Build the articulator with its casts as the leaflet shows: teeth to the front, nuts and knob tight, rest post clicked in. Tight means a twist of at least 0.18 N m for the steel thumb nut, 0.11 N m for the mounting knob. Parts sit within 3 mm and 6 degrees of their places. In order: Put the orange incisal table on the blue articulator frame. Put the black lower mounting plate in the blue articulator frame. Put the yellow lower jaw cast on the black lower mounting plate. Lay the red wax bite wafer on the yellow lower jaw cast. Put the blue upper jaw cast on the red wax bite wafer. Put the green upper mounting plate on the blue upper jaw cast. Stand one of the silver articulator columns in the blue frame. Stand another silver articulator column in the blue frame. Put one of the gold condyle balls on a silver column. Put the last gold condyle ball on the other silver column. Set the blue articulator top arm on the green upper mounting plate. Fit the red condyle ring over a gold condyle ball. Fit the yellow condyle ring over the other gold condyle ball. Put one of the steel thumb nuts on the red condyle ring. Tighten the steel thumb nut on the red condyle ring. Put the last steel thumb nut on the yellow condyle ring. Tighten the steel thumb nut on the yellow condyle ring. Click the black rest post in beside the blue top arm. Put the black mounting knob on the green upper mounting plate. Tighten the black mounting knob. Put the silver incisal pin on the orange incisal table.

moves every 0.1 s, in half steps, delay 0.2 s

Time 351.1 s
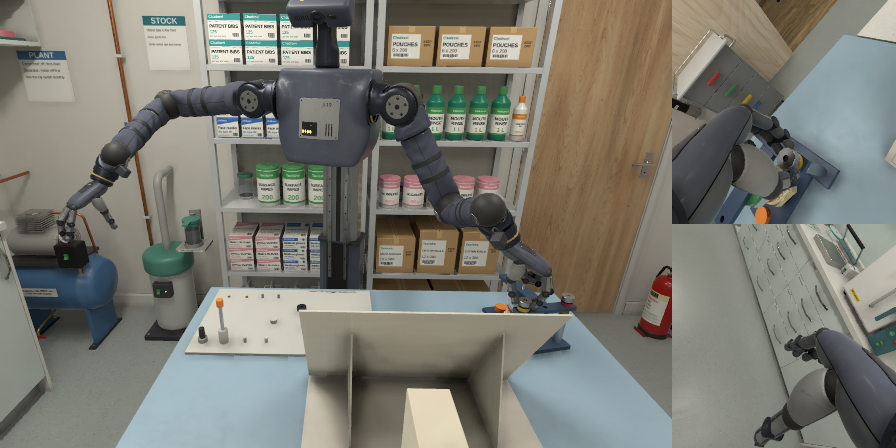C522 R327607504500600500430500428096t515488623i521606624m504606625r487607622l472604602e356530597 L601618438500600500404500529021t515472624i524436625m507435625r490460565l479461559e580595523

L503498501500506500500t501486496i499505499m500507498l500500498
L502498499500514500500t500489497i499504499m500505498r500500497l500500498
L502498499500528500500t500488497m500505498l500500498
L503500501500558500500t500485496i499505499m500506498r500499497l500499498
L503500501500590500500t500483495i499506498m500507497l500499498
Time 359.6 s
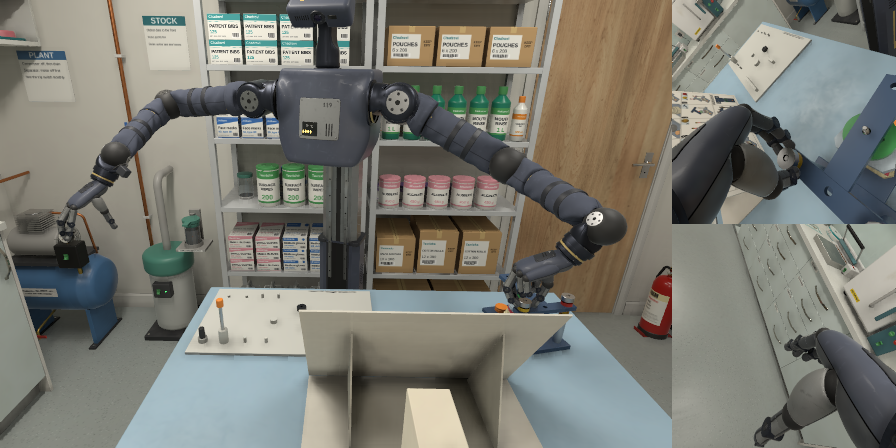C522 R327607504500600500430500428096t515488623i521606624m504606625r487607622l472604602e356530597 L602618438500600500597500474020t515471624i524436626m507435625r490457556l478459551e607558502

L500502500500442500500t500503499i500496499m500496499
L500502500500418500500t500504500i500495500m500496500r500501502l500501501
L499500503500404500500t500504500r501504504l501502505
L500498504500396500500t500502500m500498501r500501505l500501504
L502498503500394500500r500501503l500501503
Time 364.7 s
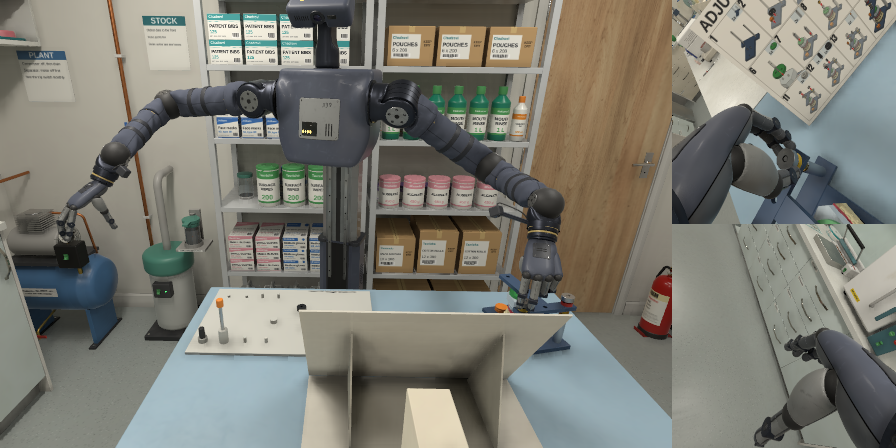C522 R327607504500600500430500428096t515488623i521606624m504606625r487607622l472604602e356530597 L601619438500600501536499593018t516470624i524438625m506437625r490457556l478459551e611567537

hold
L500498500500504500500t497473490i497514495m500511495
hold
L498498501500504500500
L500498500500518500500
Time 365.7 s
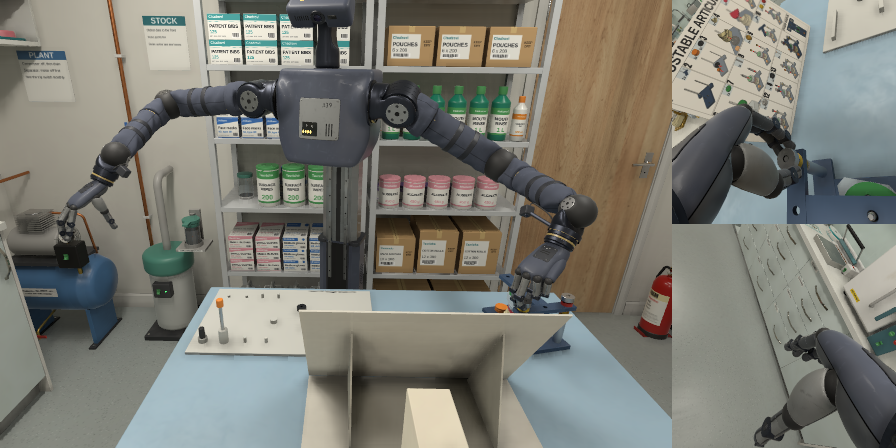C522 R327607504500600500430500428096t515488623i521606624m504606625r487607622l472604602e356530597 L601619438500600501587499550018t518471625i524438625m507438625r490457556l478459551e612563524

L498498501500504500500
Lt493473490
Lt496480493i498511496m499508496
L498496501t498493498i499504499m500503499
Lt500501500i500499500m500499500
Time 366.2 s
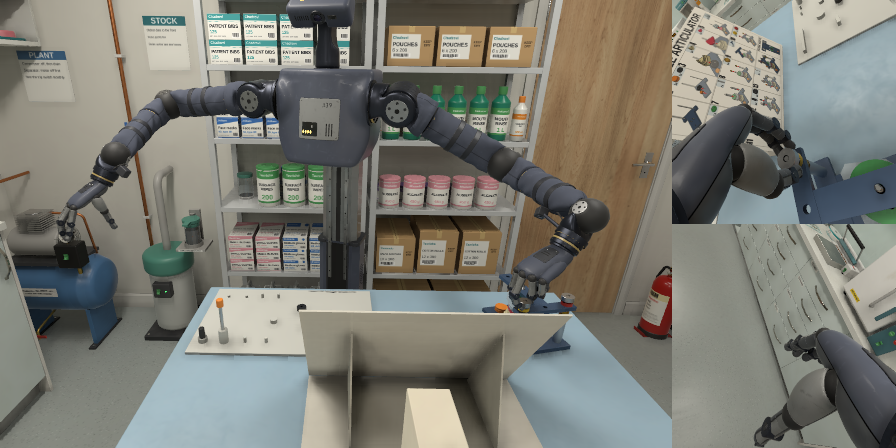C522 R327607504500600500430500428096t515488623i521606624m504606625r487607622l472604602e356530597 L601619438500600501595500532018t519471624i524437626m506438625r490457556l478459551e612561518

L498494501t500502500i500498500m501498500
L497490499t500502500i500497500m500497500
L492482498t500503500i500496500m500496500
L480474494t497507500i500492500m500492500r500502504l500500503
L455470488t496506499r500501503l500501503
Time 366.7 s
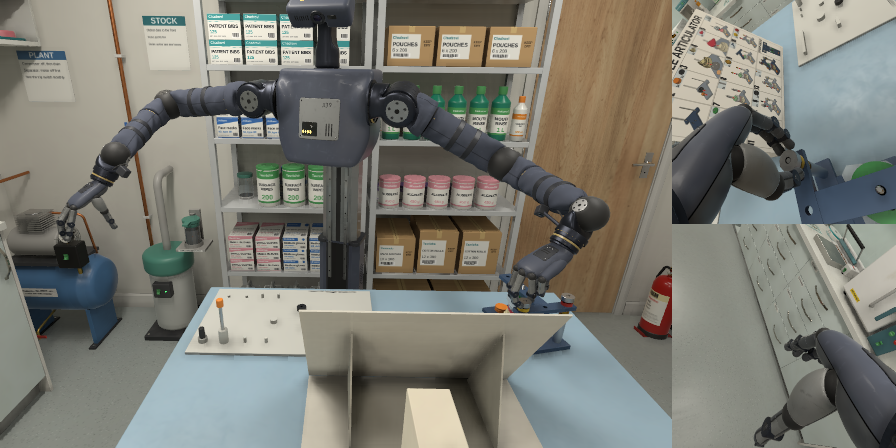C522 R327607504500600500430500428096t515488623i521606624m504606625r487607622l472604602e356530597 L601617438500600501595500532025t520475625i524434626m506435625r490457556l478459551e612561518

L432468480500498500500t496503500r500502506l501502506
L411470477t498500500r500501504
L398474475500496500500r500500504l500500503
L393480474t500499500r500500502l500500502
L391484475500496500500r500500502
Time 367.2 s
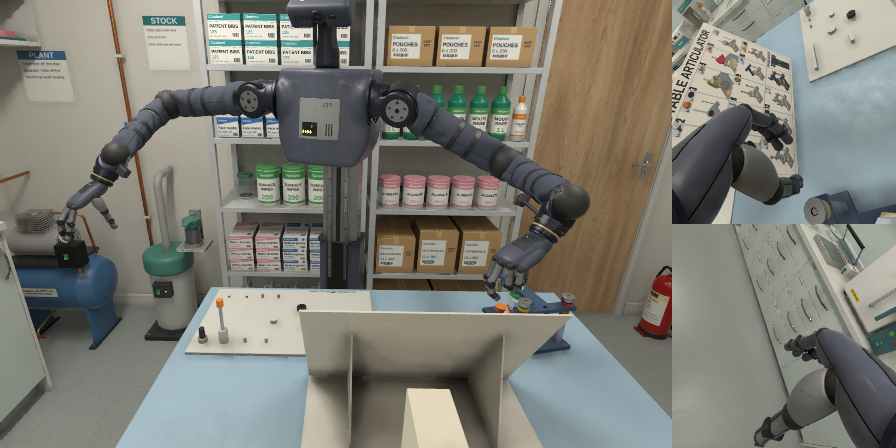C522 R327607504500600500430500428096t515488623i521606624m504606625r487607622l472604602e356530597 L584609434500600501595499533038t515480625i524427626m507427625r490459562l479461557e612560516

L390486478
L390488480r500500502l501500501
L388490481499496503500r500501501
L387492484r500501501
L388494486498496501500
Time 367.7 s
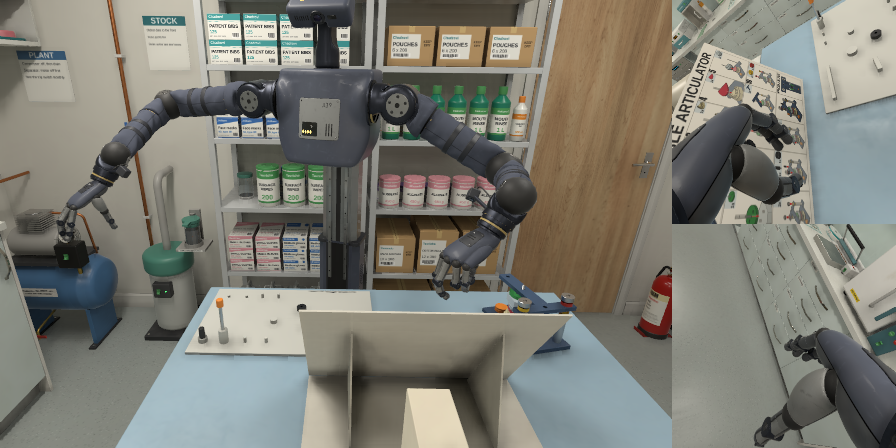C522 R327607504500600500430500428096t515488623i521606624m504606625r487607622l472604602e356530597 L555605428501600502594498535037t515480625i524427626m507427625r490459565l479461559e607562507

L388494489
L387494491498496501500
L388496493
L387498496500498500500
L387500499500496500500
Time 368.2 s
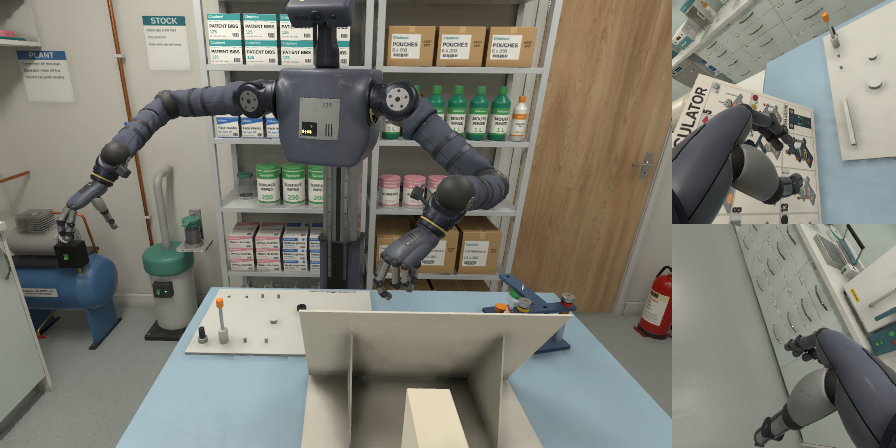C522 R327607504500600500430500428096t515488623i521606624m504606625r487607622l472604602e356530597 L525604425500600501592499539037t515480625i524427626m507427625r490460566l479461559e595570495

L388500500
L387500503498496501500
L389502506
L389504509498496501500
L388506512
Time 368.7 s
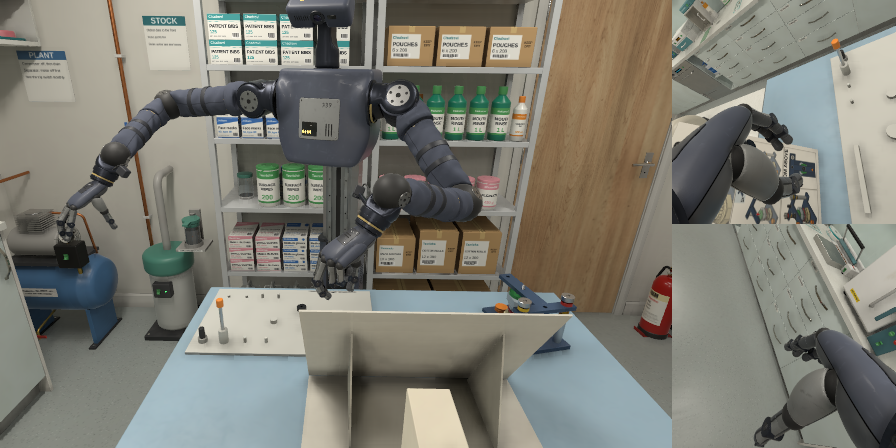C522 R327607504500600500430500428096t515488623i521606624m504606625r487607622l472604602e356530597 L498604425501600501591499541037t515480625i524427626m507427625r490460566l479461559e575577485

L389506514500496500500
L389508518
L390510520498496501500
L392514523
L392516526500496500500
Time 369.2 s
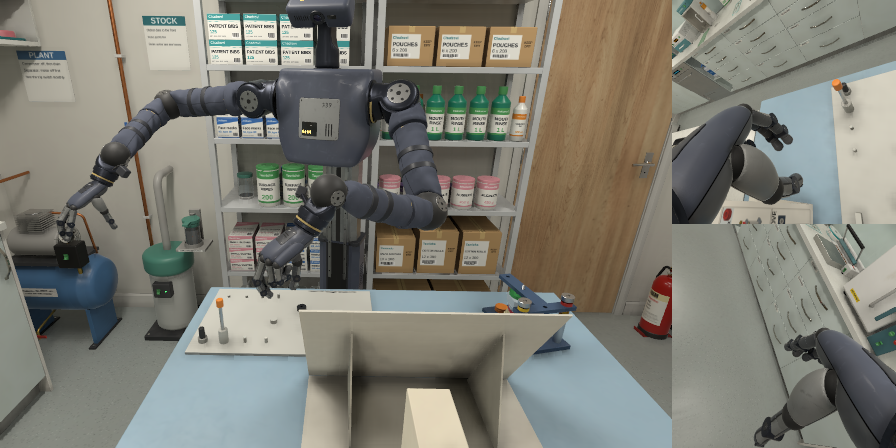C522 R327607504500600500430500428096t515488623i521606624m504606625r487607622l472604602e356530597 L465606429501600501590499544037t515480625i524427626m507427625r490460566l479461559e553581479

L393518528
L395522531498496501500
L399528534
L401536534499498503500
L410550533501498502500
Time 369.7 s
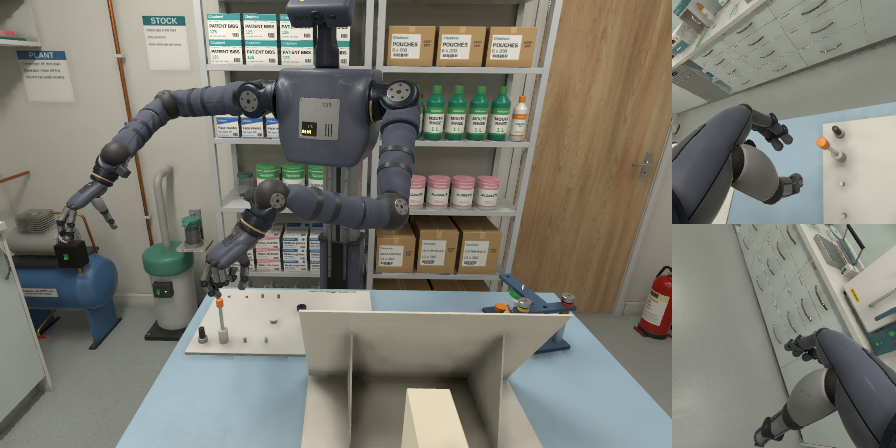C522 R327607504500600500430500428096t515488623i521606624m504606625r487607622l472604602e356530597 L439610436501600501588499547037t515480625i524427626m507427625r490460566l479461560e530582480

L425566531500496500500e447492513
L456578520e477488497
L486580504e501490490
L503564498e508492490
L508542498e508492490
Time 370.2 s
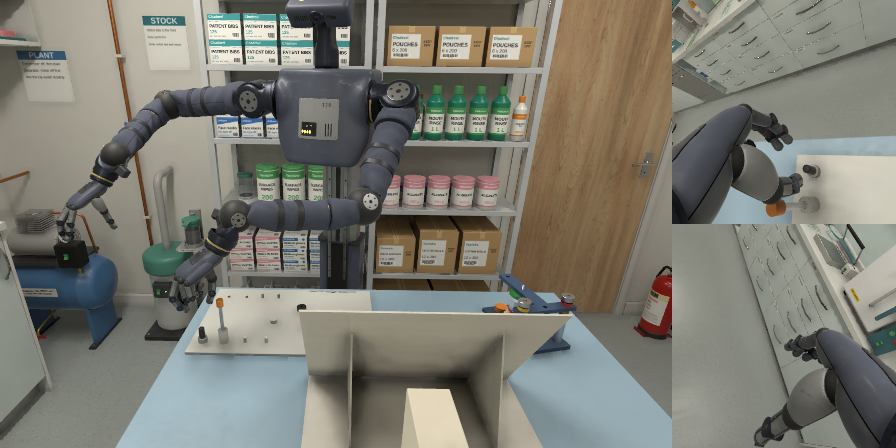C522 R326607504500600500430500428096t515488623i521606624m504606625r487607622l472604602e356530597 L418625444501600501587498549037t515480625i524427626m507427625r490460566l479461560e514580483

L504520500e506494494
hold
hold
hold
L502512496498500501500t500495500i500505500m500504500
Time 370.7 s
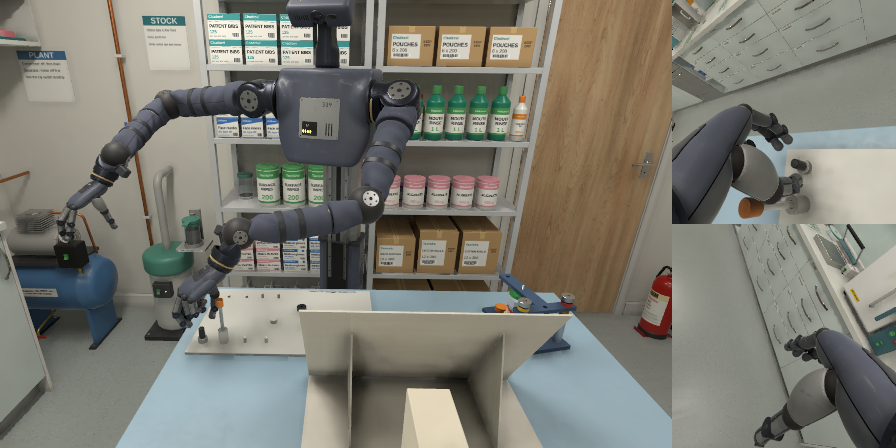C522 R327607504500600500430500428096t515488623i521606624m504606625r487607622l472604602e356530597 L418635444500600501587499549037t515480625i524427626m507427625r490460566l479461560e515578481

L504524495i500506500m500505500
L502530496498500501500t499495500i500506500m500505500e499498498
L501528497t499495500i500506500m500505500e498492492
L501522497t500495500i500506500m500505500e499492491
L502516499t500495500i500507500m500505500e499494494
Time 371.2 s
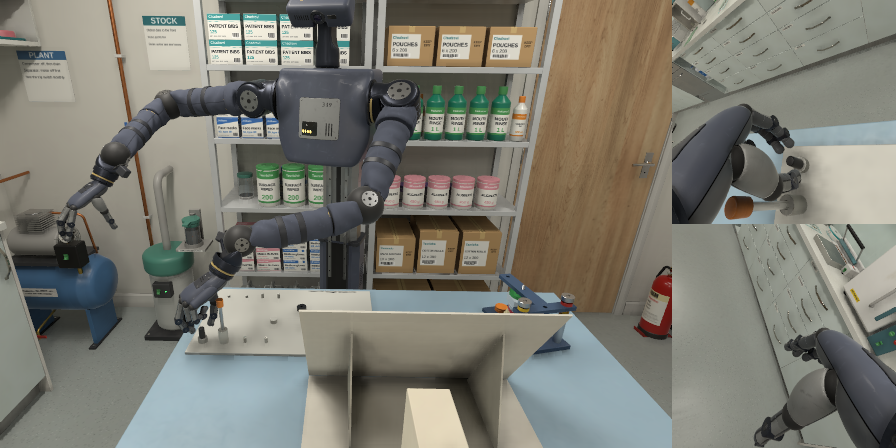C522 R327607504500600500430500428096t515488623i521606624m504606625r487607622l472604602e356530597 L419639443500600500587500549027t515475625i524433626m507432625r490460566l479461560e514579481

L502510499t500495500i500507500m500505500e500494496
Lt500495500i500507500m500505500e499492494
L500500500t500495500i500507500m500505500
Lt500495500i500507499m500505500
Lt500500499i499502499m500505500
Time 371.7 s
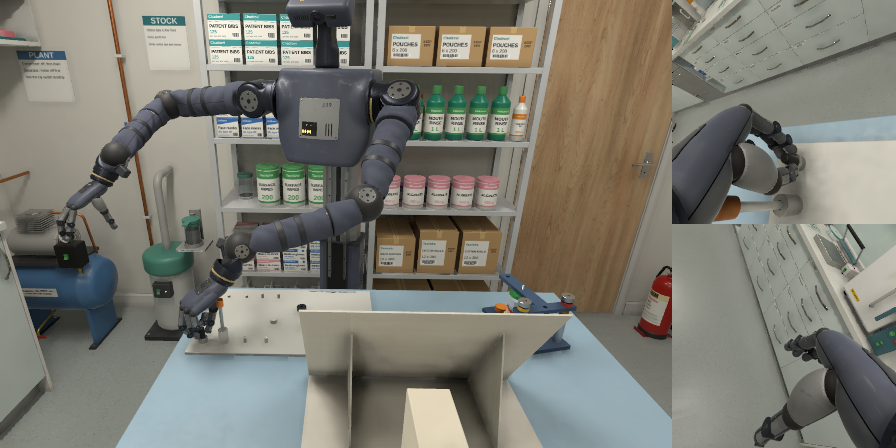C522 R327607504500600500430500428096t515488623i521606624m504606625r487607622l472604602e356530597 L419643443500600500587500549010t515467625i524443626m507441625r490460566l479461560e514577480

hold
Lt501492498i499505499m500502499
Lt501486497i499508498m499502498r500500497l500500498
L501496502t501489498i499507498
L501492502r500500497l500500497
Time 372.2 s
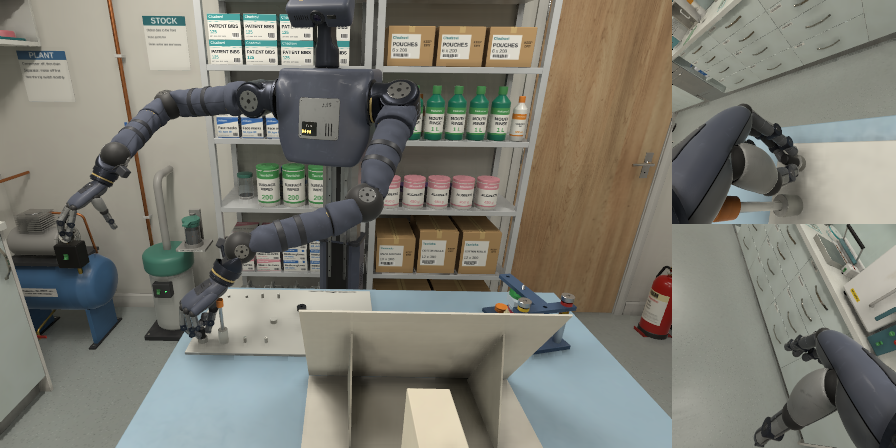C522 R327607504500600500430500428096t515488623i521606624m504606625r487607622l472604602e356530597 L419643443500600500587500549007t515467624i524445626m507445626r490460566l479461560e514576480

L500484500m500504498r500500497
L502476499r500500497l501500498
L502472499r500500497l501499498
L500472500
L500476500r500499498l500500498
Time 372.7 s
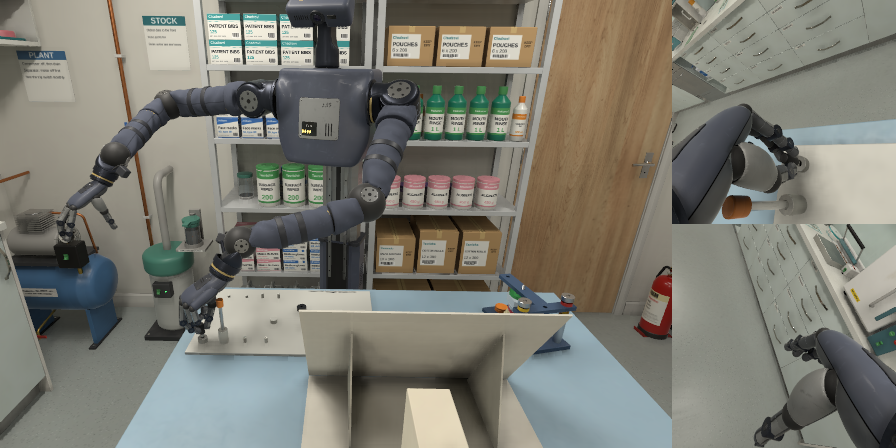C522 R327607504500600500430500428096t515488623i521606624m504606625r487607622l472604602e356530597 L419640443500600500587500549005t514465625i525447626m506444625r490460561l479461556e515576479

L500482500
Ll500499498
L500496500r499499499
hold
hold
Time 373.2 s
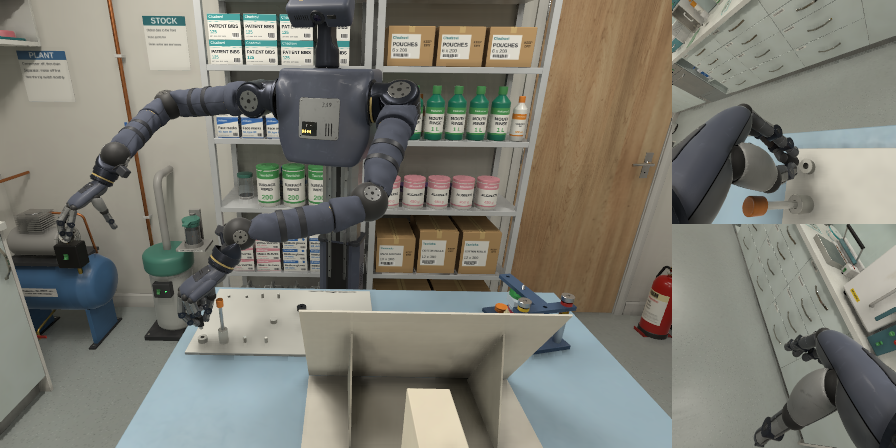C522 R327607504500600500430500428096t515488623i521606624m504606625r487607622l472604602e356530597 L419635443500600500587500549005t514465625i525447626m506444625r490459558l479459552e516575477

L500484500
L502464499
L506440499
L516426495500502500500
L536418485500508500500e542470465
L558420476500510500500t503490497i498506498r500499499e559466459
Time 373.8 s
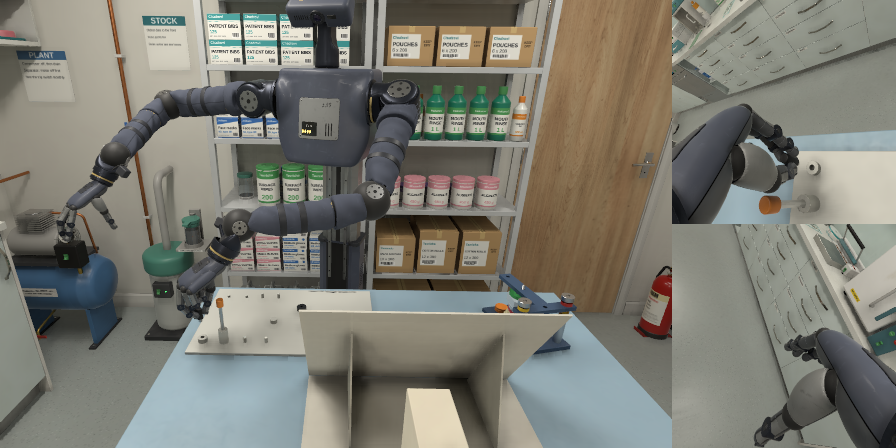C522 R327607504500600500430500428096t515488623i521606624m504606625r487607622l472604602e356530597 L419628443500600500587500549005t514465625i525447626m506444625r490459558l479459552e518573475

L577430469502512499500t503489497i498507498m500505498l500500499
L590442467502516499500t503488496i497508497
L597452467502518499500r500499499
L601462469502516499500r500499499
L603468470501516502500i498508497l500499500
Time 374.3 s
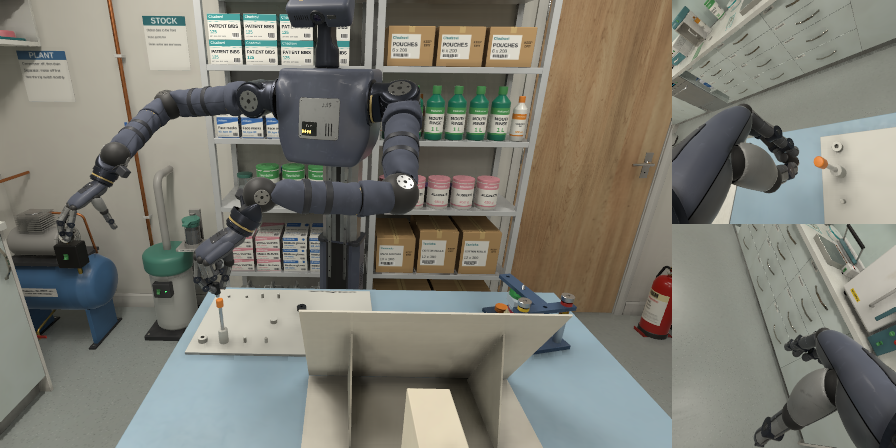C522 R327607504500600500430500428096t515488623i521606624m504606625r487607622l472604602e356530597 L435608436500600500592500540004t515465625i525447626m506444625r490458557l478459551e534566466

L606474471501518502500
L608480474502518499500
L609482476502518499500
L610484480502518499500
L609488483502518499500
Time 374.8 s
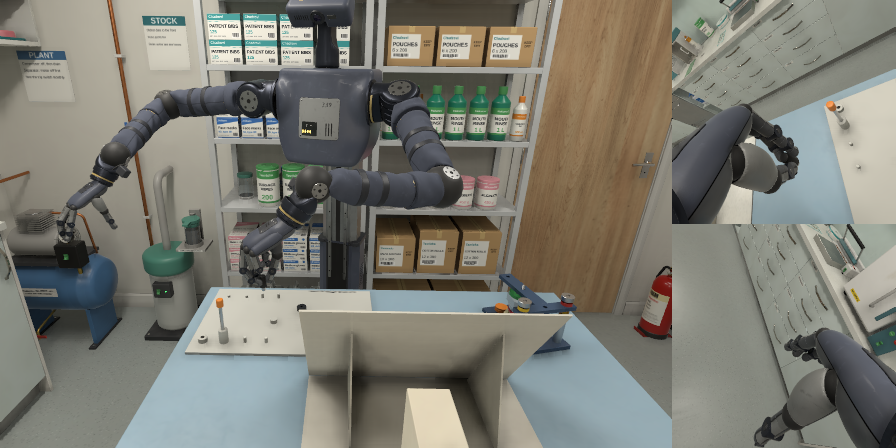C522 R327607504500600500430500428096t515488623i521606624m504606625r487607622l472604602e356530597 L462600428499600500597501526004t515465624i525447626m506444625r490457556l478458551e558561465

L610490485502518499500
L612492488502516499500
L611496491503516501500e568476527
L611496494500518500500
L612498495500518500500
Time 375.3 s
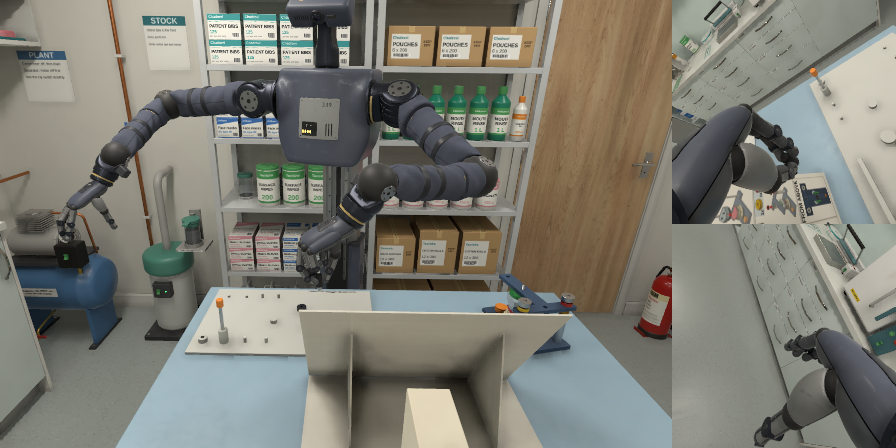C522 R327607504500600500430500428096t515488623i521606624m504606625r487607622l472604602e356530597 L492597424500600501600500510004t515465624i525447626m506444625r490457556l478458551e578557471

L612500500502518499500
L610502501502516499500
L610502503502516499500
L612504507502516499500
L611504510502518499500
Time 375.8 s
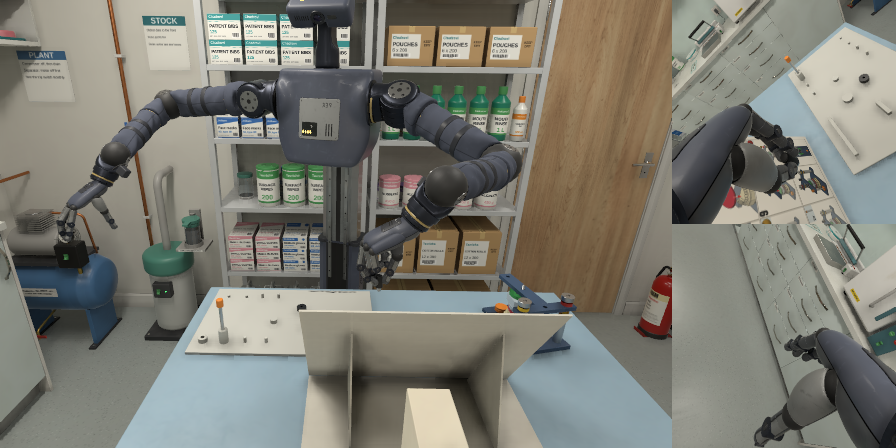C522 R327607504500600500430500428096t515488623i521606624m504606625r487607622l472604602e356530597 L521596423499600501600501494004t515465624i525447626m506444625r490457556l478458551e593551479

L611508512502518499500
L611508512500516500500
L610510515500516500500e530470526
L609510518502516499500e524474525
L609512521502516499500e520480521
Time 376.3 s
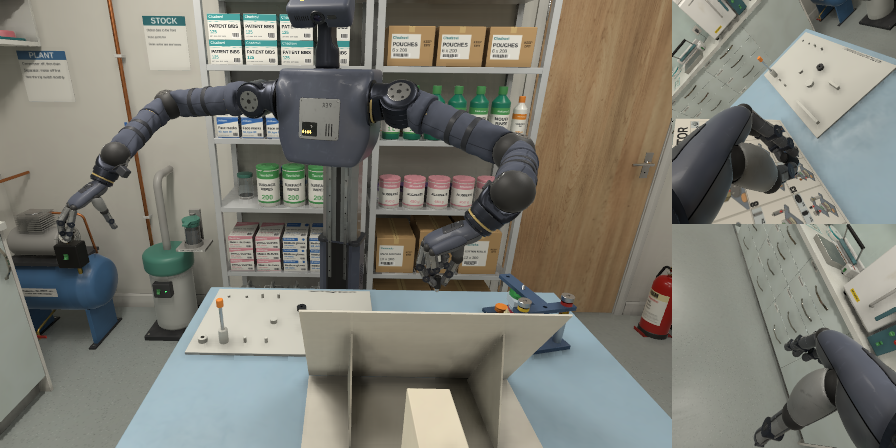C522 R327607504500600500430500428096t515488623i521606624m504606625r487607622l472604602e356530597 L551598425499600502598501478004t515465624i525447626m506444625r490457556l478458551e603546487

L608514523502516499500
L607516526501516497500t502489497m500506497
L607516526499516498500
L606520529502516499500
L604522528502514499500
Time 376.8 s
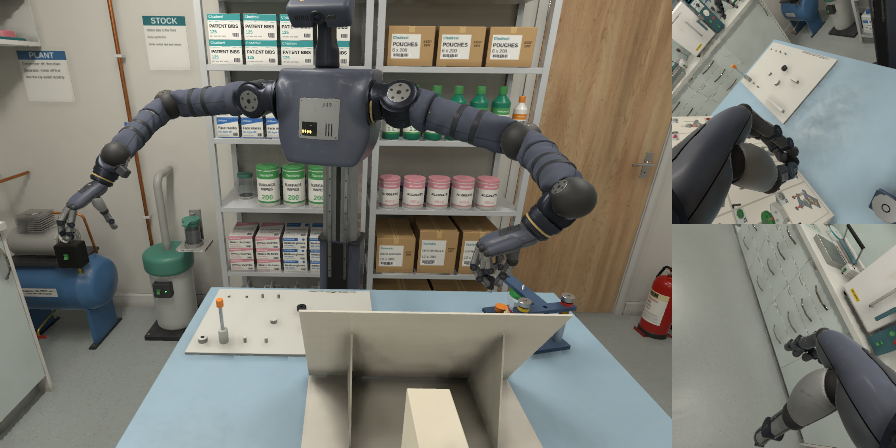C522 R327607504500600500430500428096t515488623i521606624m504606625r487607622l472604602e356530597 L580601430500600502593501464004t515465624i525447626m506444625r490457556l478458551e609540493

L598528530502514499500
L590532529501514497500
L574534525501512497500
L555534518499508498500
L530530510500504500500
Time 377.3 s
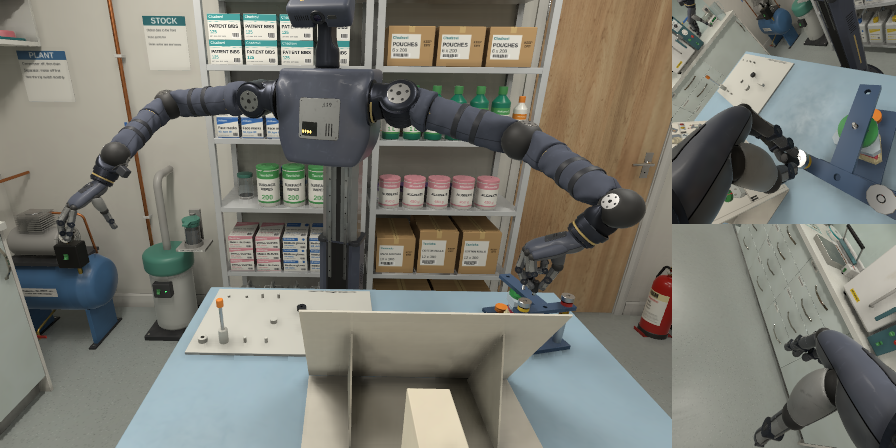C522 R327607504500600500430500428096t515488623i521606624m504606625r487607622l472604602e356530597 L607607438500600502588501452004t515465625i525447626m507444625r490457556l478458551e610540494

L512526504502502499500
L503516501t502490497i498507497m499505497
L499508498t502492498i498506498m499504498
L500502500l501501500
Lr500500501l501501501
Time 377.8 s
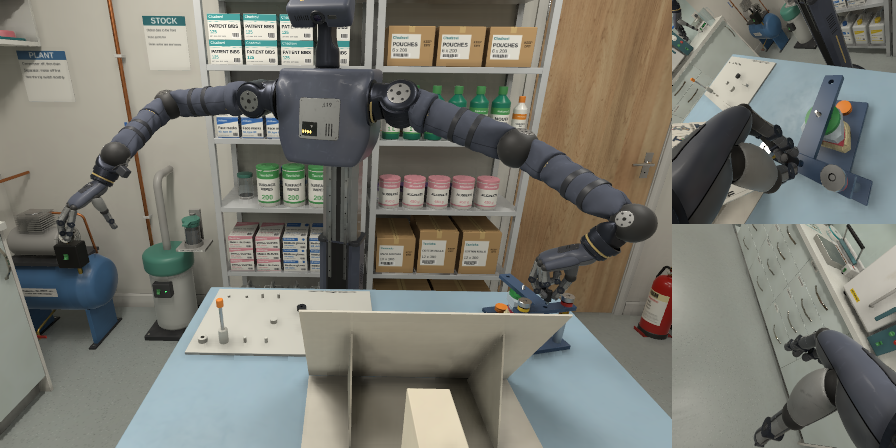C522 R327607504500600500430500428096t515488623i521606624m504606625r487607622l472604602e356530597 L615614441500600503586501449004t515465625i525447626m507444625r490457556l478458551e607545492

hold
L500500500
hold
L498502501502500496500
L499506503504500495500
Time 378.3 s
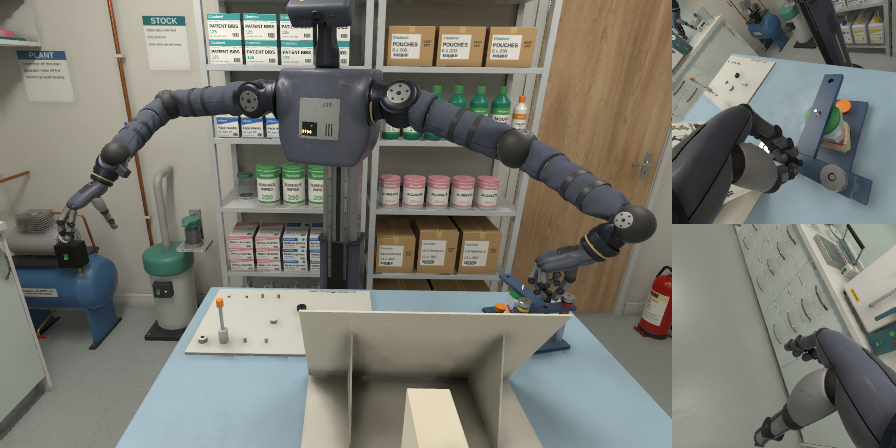C522 R327607504500600500430500428096t515488623i521606624m504606625r487607622l472604602e356530597 L615615441501600503586501449005t515465625i525447626m506444625r490457557l478459552e607545491

L499506503t501490497i498507497r500500499
L500506500
L500504500l500500499
L500504500
L500504500
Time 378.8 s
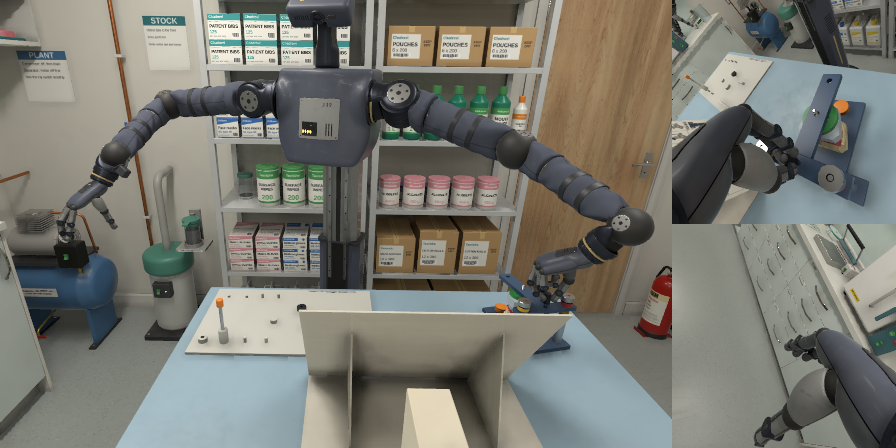C522 R327607504500600500430500428096t515488623i521606624m504606625r487607622l472604602e356530597 L615616441503600505586500449004t514465625i525447626m506444625r490457557l478459552e606545491

L498506501
L498508501
L500510500t502492498i498506498
L500512500
L500510500
